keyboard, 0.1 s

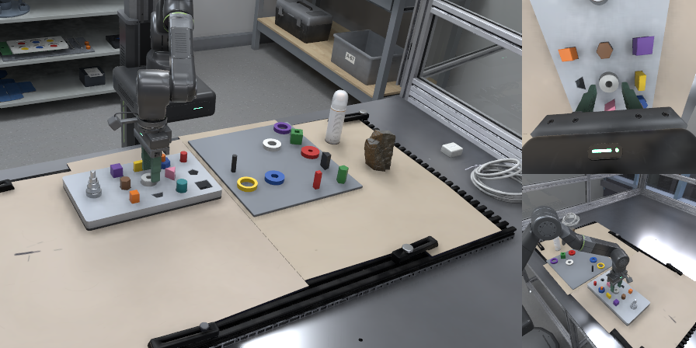R -180 840 1281, 0 100 0, -50 0 87, 47. Base. Camera 1732, 6 54 84, 99 -10 0

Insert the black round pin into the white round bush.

> d19 r7 w10 x18
